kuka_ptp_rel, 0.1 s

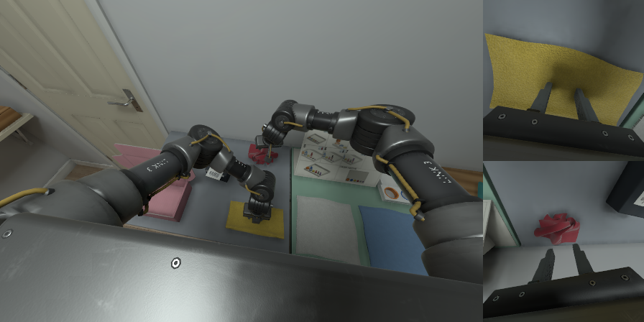R joints 78 7 -101 76 -60 -28 141, 619 -32 176, 40 10 -91, -23 97 0, 36. L joints 65 -10 -122 87 -61 -23 8, 326 -25 20, 0 0 -100, -1 -100 0, 44. Torso joints 900. Base. Head 8 56. Camera 120 10 783, 55 8 -83, 14 -99 0

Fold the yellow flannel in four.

R: PTP_REL {A1 0.01, A2 0.00, A3 0.00, A4 0.05, A5 -0.03, A6 -0.03, A7 0.04}
L: PTP_REL {A1 -0.12, A2 -0.01, A3 -0.08, A4 -0.16, A5 0.11, A6 -0.06, A7 -0.13}
